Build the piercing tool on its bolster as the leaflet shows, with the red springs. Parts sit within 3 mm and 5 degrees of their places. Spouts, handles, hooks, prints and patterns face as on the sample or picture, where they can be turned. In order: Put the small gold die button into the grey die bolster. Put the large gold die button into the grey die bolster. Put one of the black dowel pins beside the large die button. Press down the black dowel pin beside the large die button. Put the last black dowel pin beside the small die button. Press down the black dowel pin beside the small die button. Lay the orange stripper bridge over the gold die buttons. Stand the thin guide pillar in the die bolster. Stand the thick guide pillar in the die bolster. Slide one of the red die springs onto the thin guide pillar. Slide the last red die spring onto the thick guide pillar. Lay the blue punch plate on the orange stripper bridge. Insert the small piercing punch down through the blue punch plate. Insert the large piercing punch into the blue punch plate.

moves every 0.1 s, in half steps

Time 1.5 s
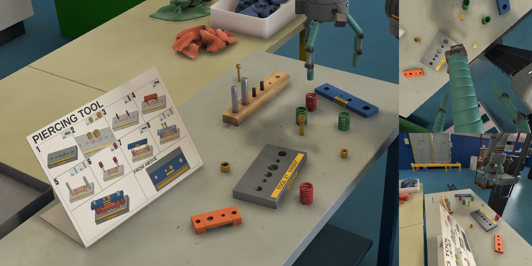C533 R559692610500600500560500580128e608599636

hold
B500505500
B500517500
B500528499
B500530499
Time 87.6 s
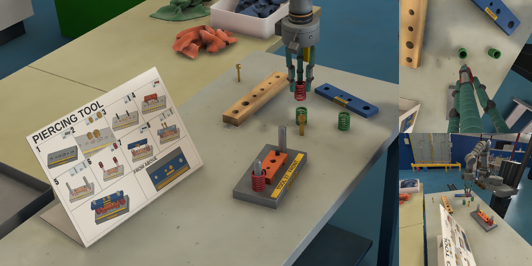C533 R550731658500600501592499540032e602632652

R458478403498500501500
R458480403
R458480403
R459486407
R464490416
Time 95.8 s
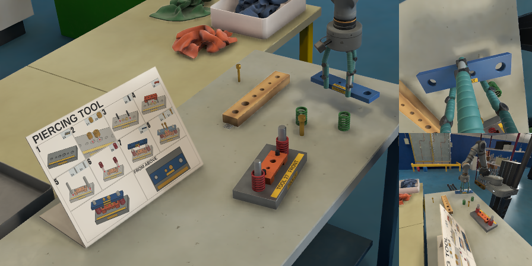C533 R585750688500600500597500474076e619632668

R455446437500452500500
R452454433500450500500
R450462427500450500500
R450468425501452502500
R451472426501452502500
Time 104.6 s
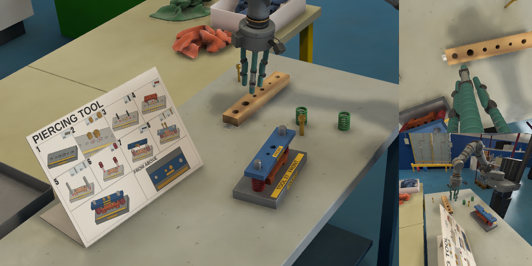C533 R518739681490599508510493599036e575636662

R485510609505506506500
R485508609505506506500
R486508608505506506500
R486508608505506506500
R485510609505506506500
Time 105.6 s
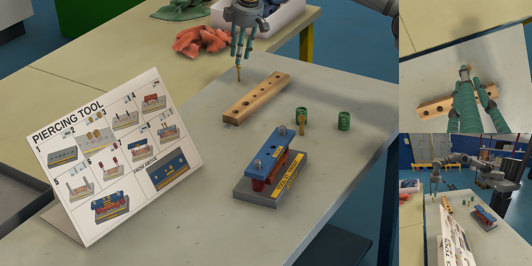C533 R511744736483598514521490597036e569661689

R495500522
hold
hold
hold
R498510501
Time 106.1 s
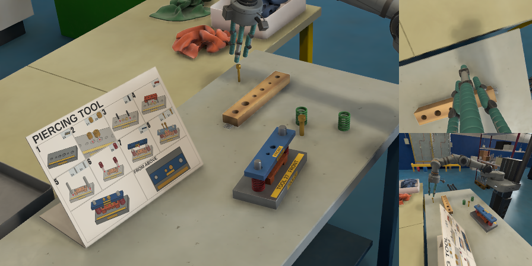C533 R511744739482597515520489597036e569664690

R500522500502500499500
R502532499
R502534499
R501530502
R500522500500500500470
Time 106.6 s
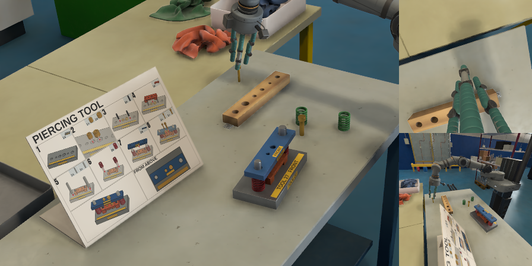C533 R511751739483597516520488597036e568667691

R500514500
R499506498
hold
hold
hold
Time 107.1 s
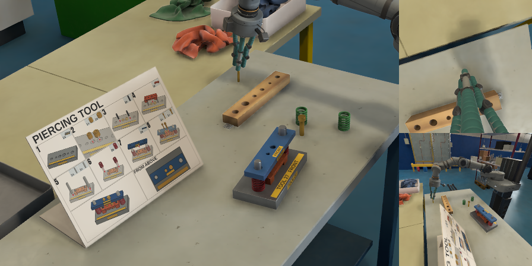C533 R511753739483597516520488597016e568668691

hold
hold
hold
R500482500
R500464497
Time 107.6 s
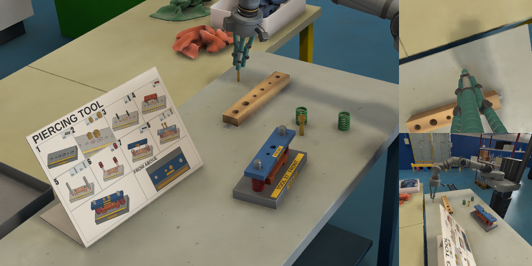C533 R511752739483597516521488597015e568667691

R502456473
R506458444500498500500
R508462417500494497500e519428459
R511470399498492497500
R511478392496490495500
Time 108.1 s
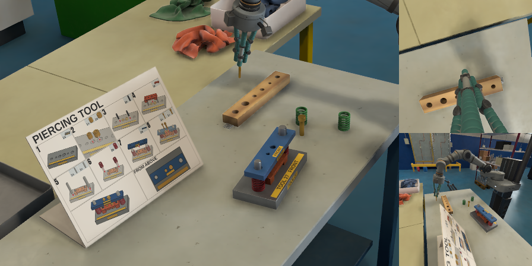C533 R512742722483597516517487598014e572651682

R511480392496488495500
R510482390496488495500
R511482389496490495500
R511482392495490494500
R510484390496488495500
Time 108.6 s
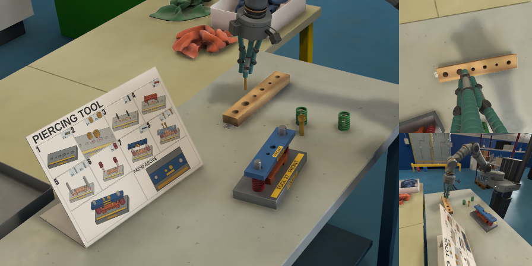C533 R515736693485598512506489599014e576638668

R510484390496488495500
R510482390496488495500
R510482390496490495500
R510484390498490494500
R510484390498488494500
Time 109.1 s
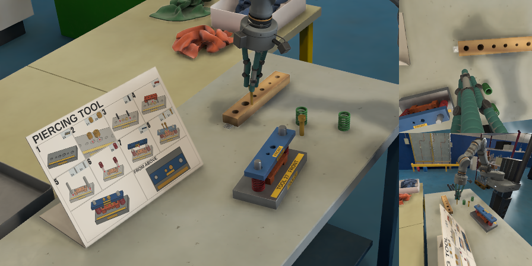C533 R517732664487599508496491599014e578631653

R510482390496488495500
R511482392498490497500
R511482392498490497500
R510484390496488495500
R510484390496488495500
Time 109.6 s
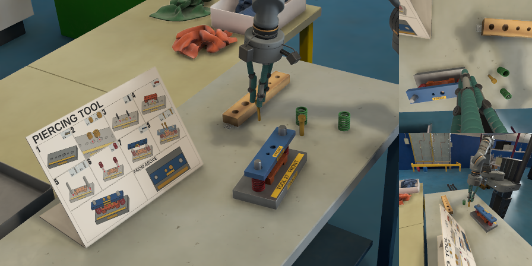C533 R520727634490599505485493599014e579627639

R511484392498490497500
R511486392498490497500
R509488396498492497500
R506494405499494498500
R505502429
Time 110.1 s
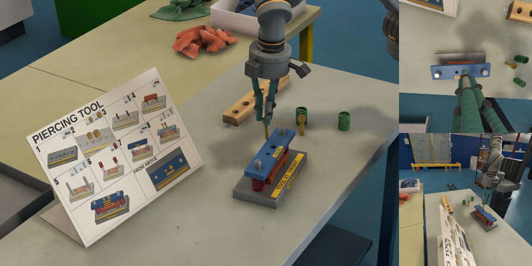C533 R522724606492600503477495597014e578626624

R505508455
R502508480
hold
hold
hold
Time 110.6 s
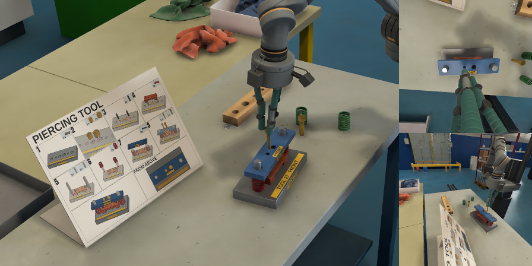C533 R523725600492600503476495597014e577627621

R503504500
R503508500
R502512499501500502500
R502516499501500504500
R502518499502500506500
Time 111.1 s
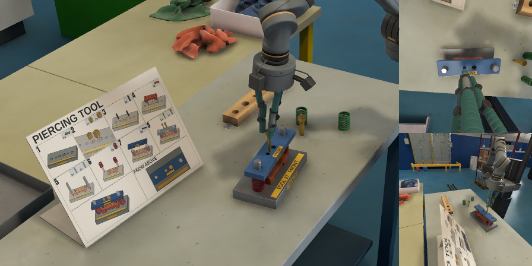C533 R523728600491599504477494597014e577627621

R500520500502500506500
R500528500502500506500
R498540501502500506500
R497558502502500503500
R497574502e478534489
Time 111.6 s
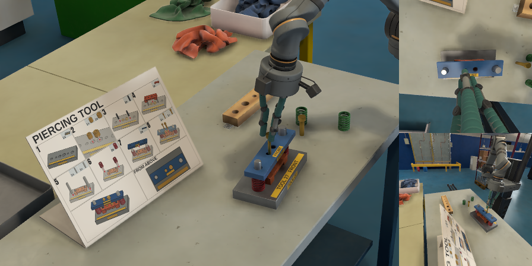C533 R524731600484599505477491597016e578628620

R495574504e477536490
R494554505e486524496
R499554506
R499556506
R500554503
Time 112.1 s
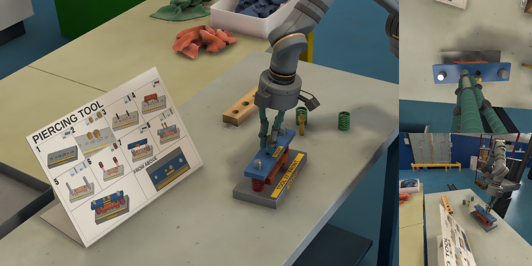C533 R523740600484599505477491597014e576632619

R501550502
R501546502
hold
R493504498500500500500
hold
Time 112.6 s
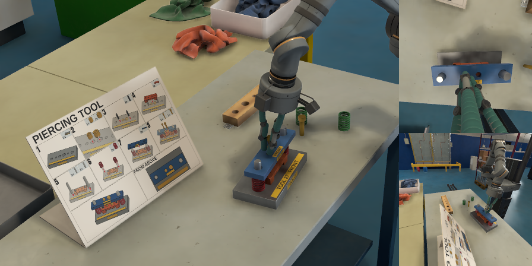C533 R523741600483598505477491597012e576633619

R493502498500500500500
hold
hold
R496502498500500500516
hold
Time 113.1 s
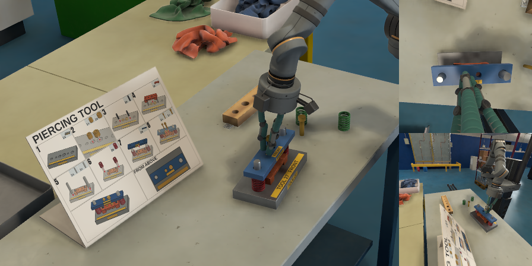C533 R522741600484598506477491597012e575633618

hold
hold
hold
hold
R500498500
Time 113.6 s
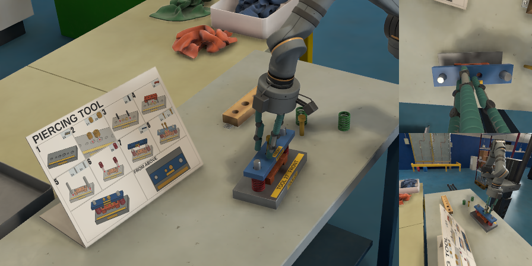C533 R522741600483598506477491597030e575633618

R500492500
R501486502499500498500
R500486503497500490500
R498492501495500481500
R496496501493498478500
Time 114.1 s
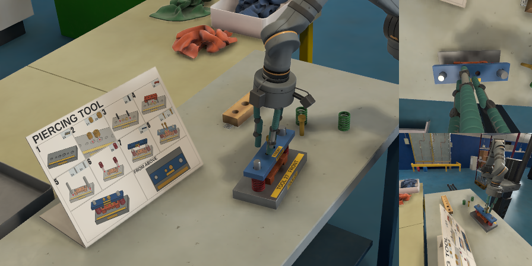C533 R522738600490599503477494597030e573633619

R497498500494498479500
R498498501496500488500
R500500500
hold
R500502500500500500470
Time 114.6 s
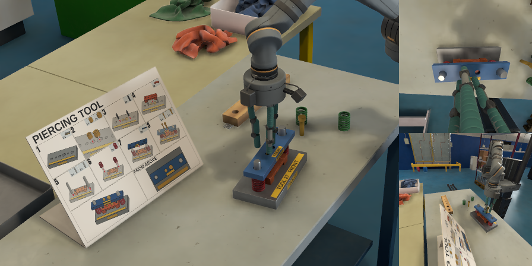C533 R522738600500600500476500597030e568635620

hold
hold
hold
hold
hold
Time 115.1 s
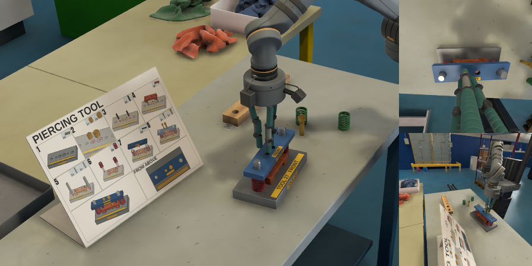C533 R522738600500600500476500597018e568635620

hold
hold
R500502500
R500512500
R500522500
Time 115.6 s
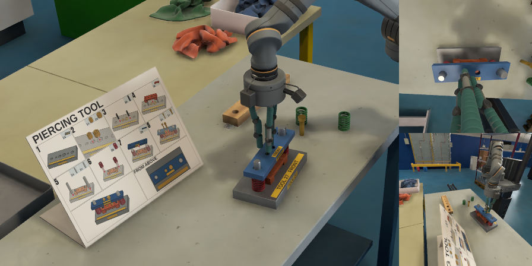C533 R522738600500600500476500597017e568635620

R500532500
R500540500
R498550501
R498554501
R498536501
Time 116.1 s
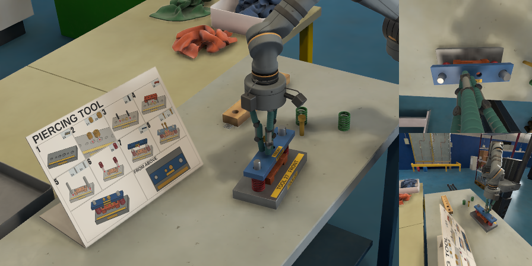C533 R522741600499600499476500597013e567636619

hold
hold
R501516502
R501500502
R501486502
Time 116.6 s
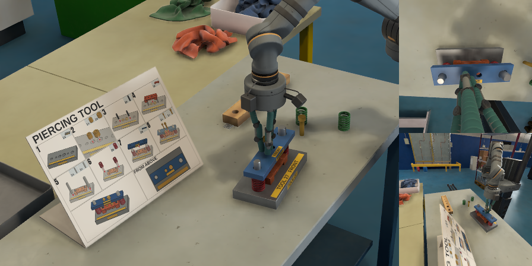C533 R521741600500600500476500597012e568636619

R501472502500500500515
R500470500
hold
hold
hold
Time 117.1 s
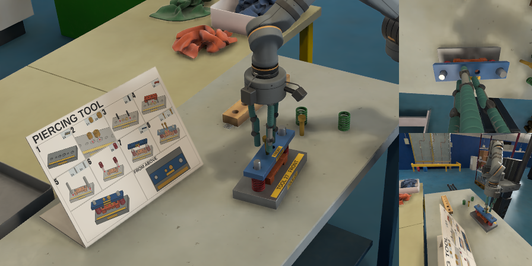C533 R521737600499600500476500597029e569634620

hold
R503500500
hold
hold
hold
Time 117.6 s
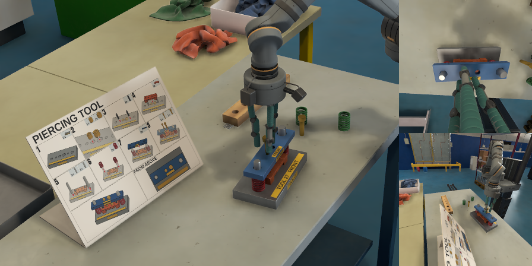C533 R521737600500600500476500597029e569634620

hold
R500490500502500493500
R497482500504500489500
R493480498506500488500
R496482498505500491477
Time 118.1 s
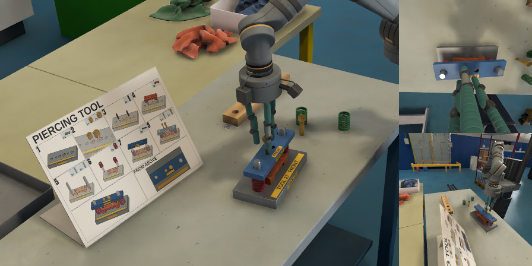C533 R521734600506600502476500597029e566635618

R497486500503500495500
hold
hold
hold
hold
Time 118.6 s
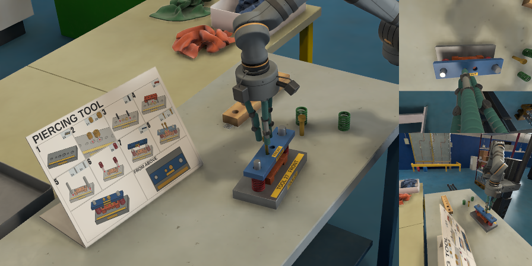C533 R521733600509600503476499597015e565635617

hold
R497500500
hold
hold
R500500500498500507500
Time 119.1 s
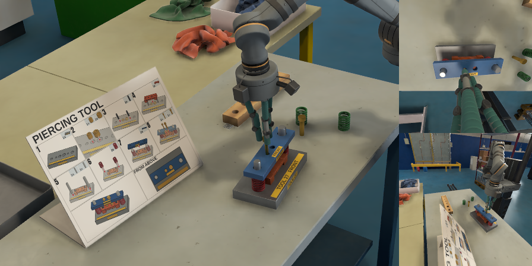C533 R521733600509600503476499597014e565635617

R501498502494500512500
R504498502494500512500
R504498502496500511500
hold
hold
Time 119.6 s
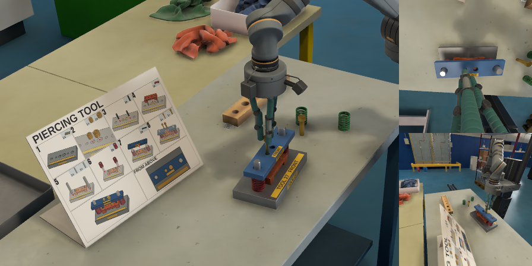C533 R522733600499600500476500597014e570632620

hold
R500504500
R500512500
R500520500
R500526500
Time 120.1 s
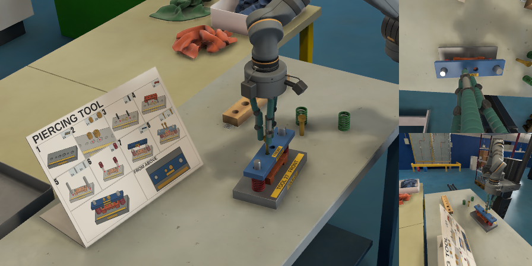C533 R522733600499600500476500597014e570632620

R500534500
R501540502
R501540502
hold
hold
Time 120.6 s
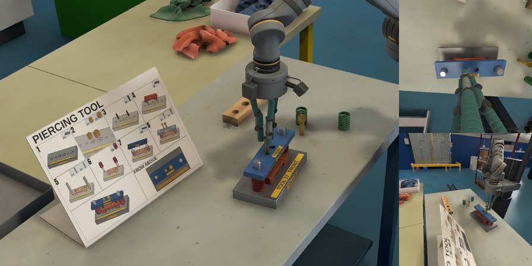C533 R522733600498600500476500597014e570632620

hold
R501526502
R502516503
R502508503
R502500503
R502494503
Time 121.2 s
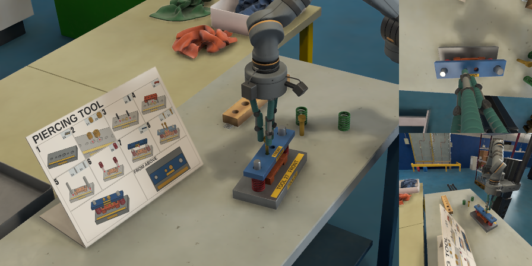C533 R522733600499600500476500597014e571632620

R502488503
hold
hold
hold
R501494502
R501500502500502500500
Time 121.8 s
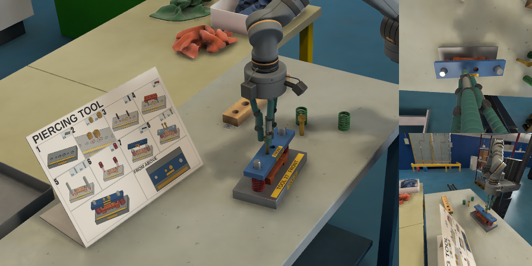C533 R522733600500600500476500597014e571632620

R501500502500514500500
R501500502500528500500
R500500500500532500500
R500500500502532499500
R500500500502534499500
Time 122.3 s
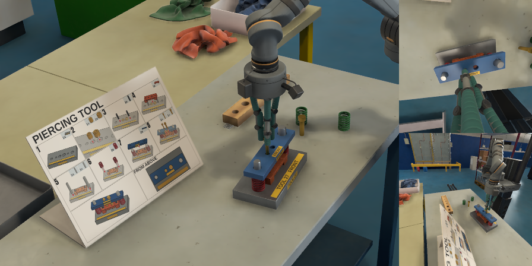C533 R522733600500600500500500600014e570632620

R501500502500534500500
R501500502500534500500
R501500502500532500500
R502500499500520500500
hold
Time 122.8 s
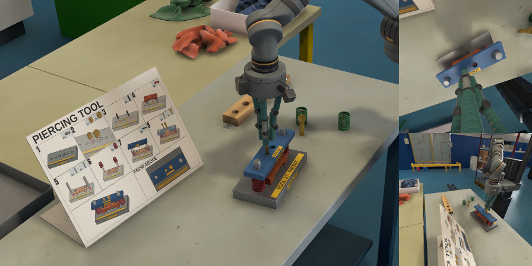C533 R522733600500600500524500597014e570632620

hold
hold
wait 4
R502502499500488500500
R502504499500478500500
R502506499500474500500
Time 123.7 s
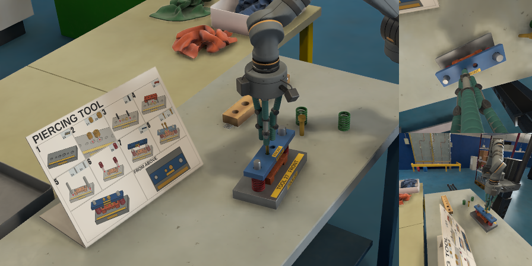C533 R522733600499600500515500599014e570632620

R500508500500472497500
R500510500500472497500
R500512500500472500500
R500514500500472500500
R500516500500472497500
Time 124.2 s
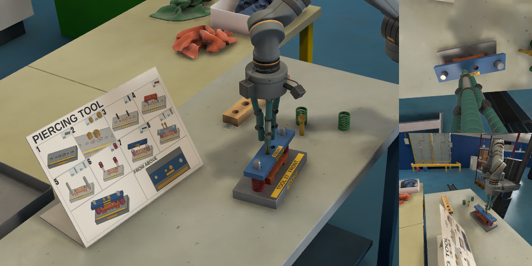C533 R522733600499600500490500600014e570632620

R500518500500472497500
R500520500500474500500
R500520500500484500500
hold
hold
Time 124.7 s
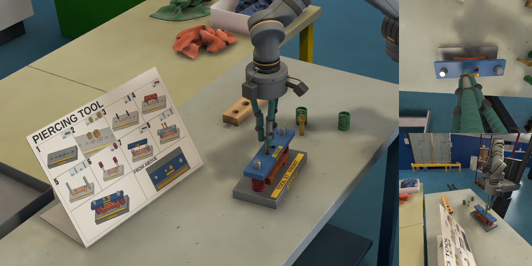C533 R522733600499600500476499597014e570632620

R500510503497500500500
R501500502496500501500
R501496502496500501500
R501490502
hold
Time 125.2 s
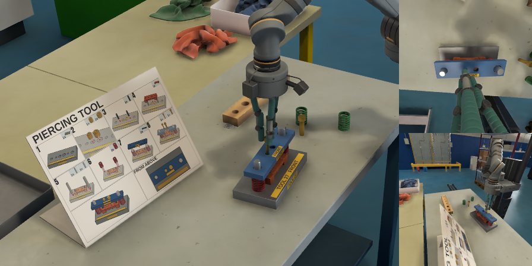C533 R522733600498600498476502597014e572631621

hold
R500500500499514498500
R500510500499528498500
R500516500500536500500
R500522500502536499500
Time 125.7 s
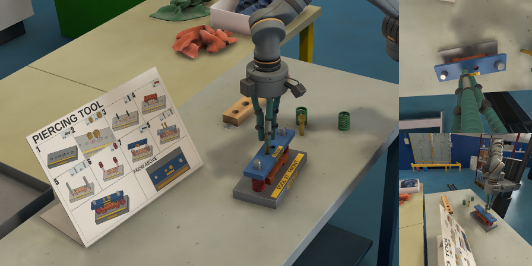C533 R522734600498600498496502600014e571631621

R500526500500536497500
R500528500500536497500
R501528502502536499500
R501528502502536499500
R501528502500536497500
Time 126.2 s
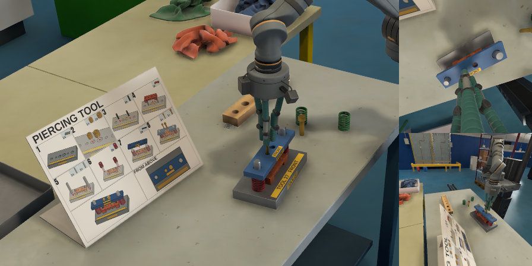C533 R522734600497600499528501596014e571631620

R501530502500536497500e492518499
R501530502500536497500
R501530502500536497500
R501530502500536497500
R501530502502536496500
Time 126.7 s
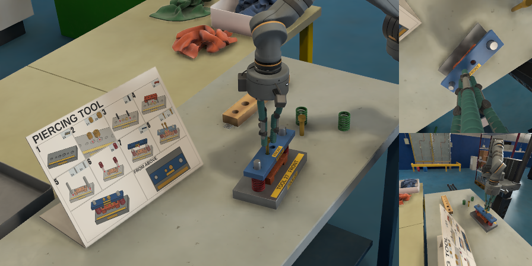C533 R522734600497600500557501582014e571632620

R501530502502536496500
R501530502500534497500
R501530502500522497500
hold
hold
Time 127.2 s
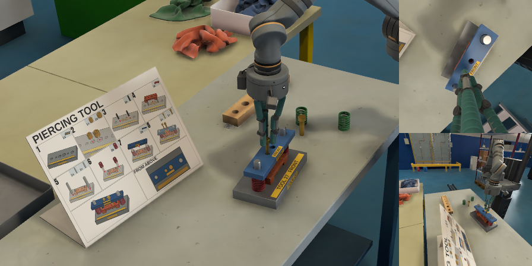C533 R522735600498600501572501569014e570632620

R500532503500484497500
R500534503500466497500
R500534503500460497500
R500534503500460497500
R500534503500458497500
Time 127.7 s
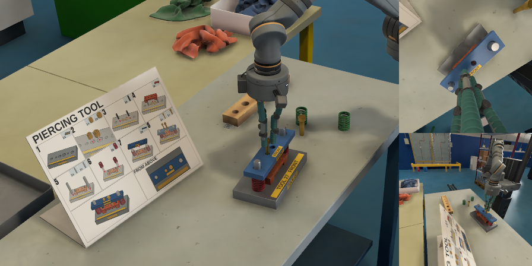C533 R522735600497600500549501587014e570633620

R500534503499458498500
R500534503499460498500
R500534503500460497500
R500534503500458497500
R500534503500458497500
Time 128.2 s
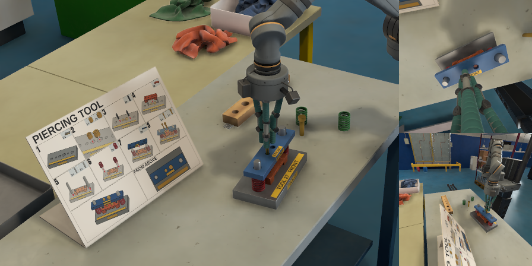C533 R522736600498600498514503599014e570633621

R500534503502460499500
R500534503502460499500
R500534503500458497500
R500534503499458498500
R500534503499458498500
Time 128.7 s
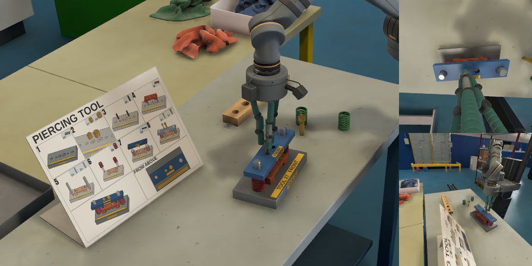C533 R522737601498600496478504597014e570633622

R500534503502460499500
R498534501502460499500
R498534501500458497500
R500534503500458497500
R500534503502460499500
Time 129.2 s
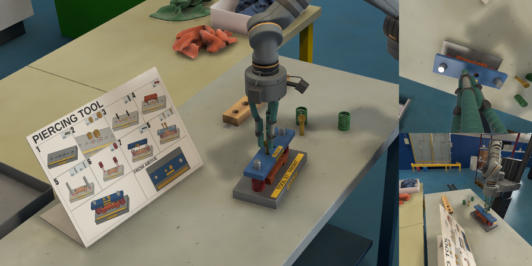C533 R522737601499600495444504583014e569634622

R500534503502458499500
R500534503502458499500
R498534501500458497500
R498534501500458497500
R500534503500460500500
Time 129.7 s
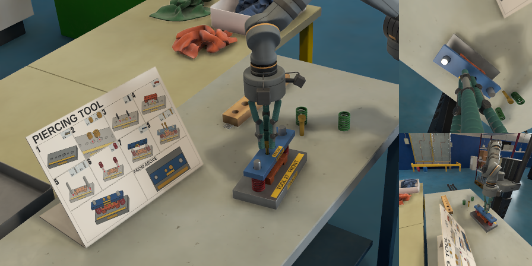C533 R522738601501600494418504557014e568635622

R500534503500460500500
R500534503502458499500
R498534501502460499500
R498532501502474499500
hold
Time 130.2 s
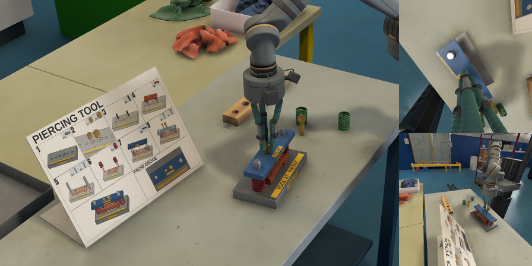C533 R522738601502600494405503531014e568635622

hold
R501534502502516499500
R501536502502532499500
R501536502500538497500
R500536500502540496500
